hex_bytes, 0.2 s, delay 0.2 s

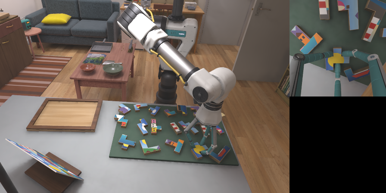R 236 589 511, 0 100 0, 99 0 -14, 28, tips 0 -20 199, 17 9 199, -18 11 200. Base. Camera 615, 2 58 82, 100 -4 0

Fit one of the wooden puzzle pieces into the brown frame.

8047FC771800800800ED0800800800800800800800800800800800800
